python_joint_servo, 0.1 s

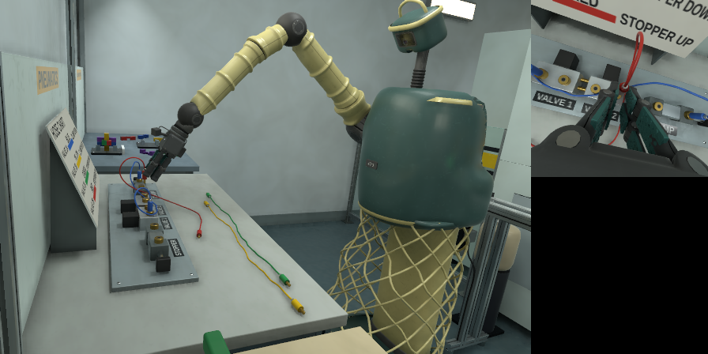R joints 133 1 3 90 -20 -12 21, 948 -203 136, 52 -2 -85, -2 -100 1, 14. Torso joints 630. Camera 1125 1015 448, -43 -87 -24, -90 42 10
arm.servo_j([2.327, 0.010, 0.054, 1.575, -0.348, -0.215, 0.358])
arm.gripper.move(0.014)
torso.move(0.630)

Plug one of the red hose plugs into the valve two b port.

arm.servo_j([2.323, 0.015, 0.057, 1.573, -0.348, -0.214, 0.357])
arm.gripper.move(0.000)
